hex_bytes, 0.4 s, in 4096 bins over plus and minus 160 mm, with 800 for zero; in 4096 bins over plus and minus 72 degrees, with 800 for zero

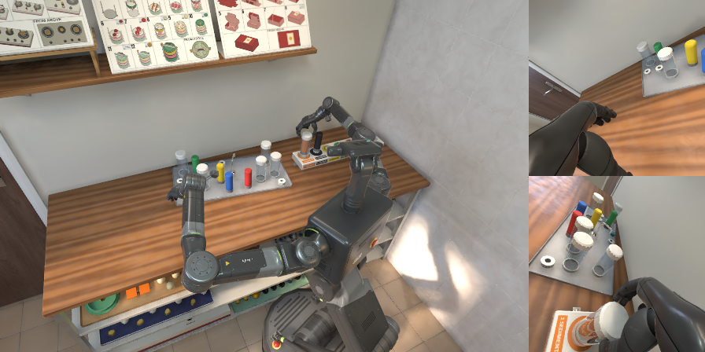R 284 1053 1503, 0 100 0, -100 0 7, 62, tips 15 8 124, 24 85 125, 6 85 125, -10 40 66, -21 39 59. L -266 956 863, 0 100 0, 70 0 -72, 96, tips 15 12 123, 21 -106 124, 4 -106 125, -13 -107 122, -28 -104 102. Base. Camera 2064, 3 68 74, 100 -4 0

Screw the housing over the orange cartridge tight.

8047F97FC8008008005A88008008008008008008008008008008008008008008008028097FB800800800000800800800800800800800800800800800800800800800800800800
